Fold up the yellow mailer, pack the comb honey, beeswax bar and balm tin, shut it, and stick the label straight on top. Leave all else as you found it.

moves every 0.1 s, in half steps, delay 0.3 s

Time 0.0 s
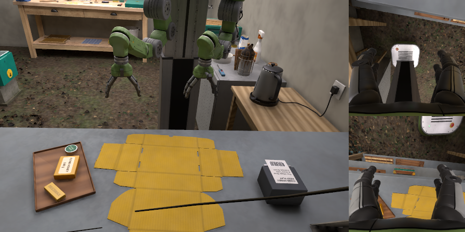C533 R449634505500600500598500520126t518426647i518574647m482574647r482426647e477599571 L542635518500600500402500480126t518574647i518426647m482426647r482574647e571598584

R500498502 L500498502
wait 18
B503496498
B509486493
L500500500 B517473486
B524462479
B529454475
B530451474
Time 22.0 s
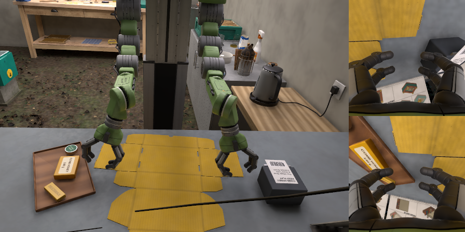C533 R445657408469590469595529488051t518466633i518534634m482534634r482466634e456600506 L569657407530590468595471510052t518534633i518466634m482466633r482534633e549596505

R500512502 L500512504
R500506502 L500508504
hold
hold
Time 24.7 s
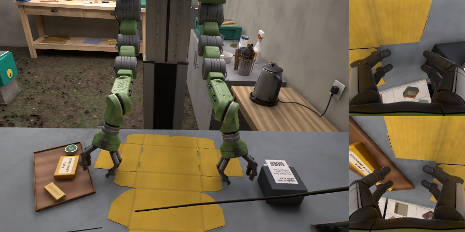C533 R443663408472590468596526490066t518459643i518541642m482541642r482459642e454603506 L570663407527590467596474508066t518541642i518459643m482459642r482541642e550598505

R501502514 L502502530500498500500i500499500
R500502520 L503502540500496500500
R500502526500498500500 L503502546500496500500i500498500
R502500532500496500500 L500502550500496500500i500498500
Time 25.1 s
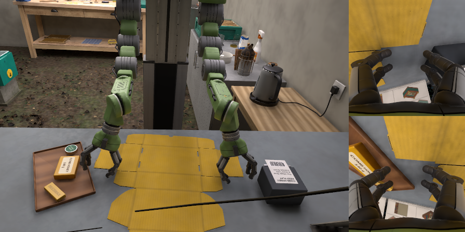C533 R443663409472590468596526490066t518459643i518541642m482541642r482459642e454603506 L570663408527590467596474508065t518541642i518460643m482459642r482541642e550600507

R501502534500494500500i500502501 L500502550500494500500i500498500
R501502536500494500500 L502502550
R501502536502494502500 L502502550502496498500
R501502534502494502500 L500502550502494498500i500498500
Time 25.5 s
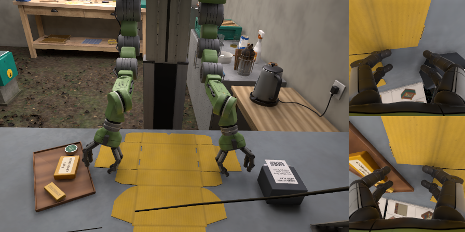C533 R444663413473590467596525491065t518459643i518540642m482541642r482459642e454606511 L571663417528590467596474511065t518541642i518460643m482459642r482541642e550606515

R502502530500494502500 L500502548
R500504522500496500500i500502500 L501502536500496500500
R501504514 L500502524i500498501
Ri500503500 L499502512
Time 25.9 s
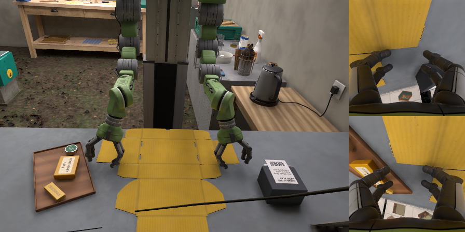C533 R444663421474590466597526496065t518459643i518540643m482541642r482459642e453610519 L571663428529590468595474515065t518541642i518459642m482459642r482541642e550612524

hold
hold
R500496502500498502500t500504494i500496493m500495493r500505493 L500500502t500496495i500504493m500505493r500495493
R500488500t500509489 Lt500495493i500505493
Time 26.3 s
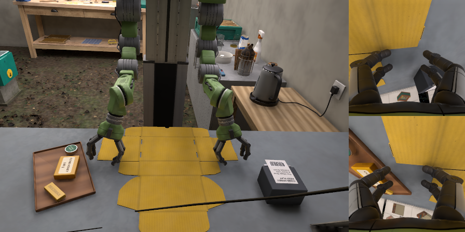C533 R444663423475590465597525497065t518459643i518540642m482541642r482459642e453611522 L571663432529590469595475516065t518541642i518459642m482459642r482541642e549614529

R504472502500494502500t500506493i500495493m500496493r500504493 L500494502500500498500i500505493m500504493r500495493
R510458507502486504500t500501498i500495493m500496493r500504493 L500488500t500498497i500505494m500504494r500496494
R515452517502478506500m500496495r500504495 L498482502500500500500i500505495m500504495r500496495
R520452526504472506500t500500499i500497497m500497497r500503497 L498480504t500499498m500503497
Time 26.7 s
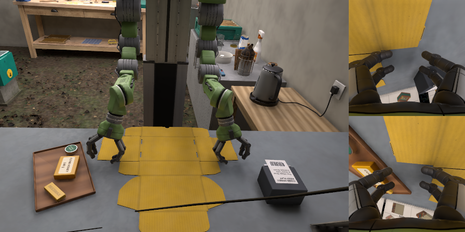C533 R444661423475590465597526498054t518466635i518536636m482536636r482464636e453611522 L571663432530590469595474516056t518536637i518464636m482464636r482536636e549614529

R525464536503466508500t500502497 L494476506502500502500t500498497
R529476540503464508500t500503496 L492472505t500497496
R531486546503466508500t500502500i500498499m500497499r500503499 L487468507502500504500t500498501i500502499m500503499r500497499
R530490548505466508500t500504502i500492498m500492498r500508498 L481470511504502504500t500496502i500507498m500508498r500492498
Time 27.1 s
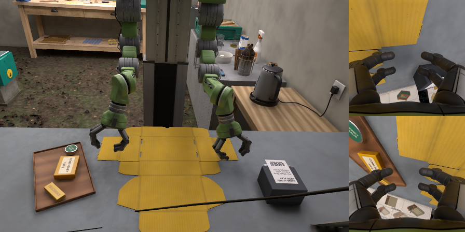C533 R448652427478590462594530515049t518466634i518531630m482532631r482468631e454611525 L571660433530590469595474516049t518535634i518469631m482469631r482531631e549613529

R530492548505464510500t500501500i500500501m500499500r500501500 L475470512506502506500t500499499i500499500m500501500r500499500
R530492548503464510500t500500498i500502501m500503501r500497501 L471474514508500507500t500499497m500497501r500503501
R530494548503464508500i500504501m500504501r500496501 L465478513507500509500i500496501
R530494548505466508500t500500499 L461480511507502509500
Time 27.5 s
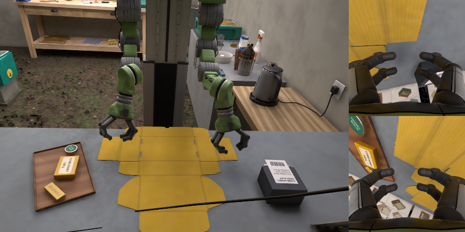C533 R454649435481590460586535537044t518469633i518528630m482528630r482472630e454613534 L568654434527592471596476515044t518532633i518472630m482472630r482528630e549611528

R530492548505466508500 L459484511509502509500m500499500
R531492546503464508500 L457488511509502511500
R533492547503464508500 L457490511509502511500
R530492548505466508500 L457490511509502511500
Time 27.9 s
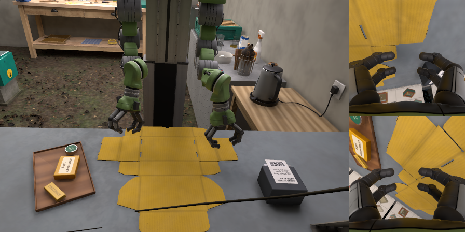C533 R461648445486589457571539559045t518469631i518530631m482530630r482470630e454615543 L561649436522594475597481513045t518531631i518469631m482469631r482531631e547608527

R530492548505466508500 L455488511509502511500
R530492548503464508500 L455490513509502511500
R532492549503464508500 L457490513509502511500
R530492548505464508500 L457490511509502511500
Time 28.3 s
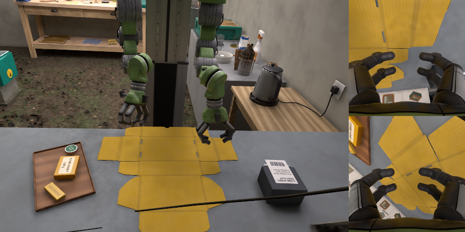C533 R468646455491590457550541576045t518469631i518531631m482531630r482469630e453616552 L551647438515597481599487511045t518531630i518469631m482469631r482531631e545605525

R530492548505466508500 L459490509509502511500
R531494546503466508500 L465492509507502509500
R531494546503466508500 L473494510506502506500
R529492544506468506500 L477494506504500506500
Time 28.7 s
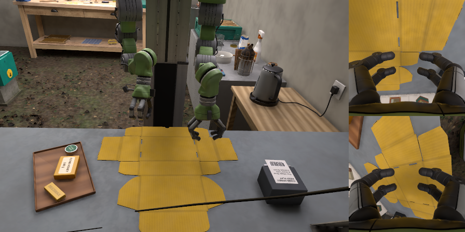C533 R475644466497591458522542588045t518469631i518531631m482531630r482469630e452616559 L540645441506599488599495509045t518531630i518469631m482469631r482531631e543601524

R522494534504476504500 L484494505504500504500
R514496521502484504500 L490496503
R507498511502492502500
L500500502
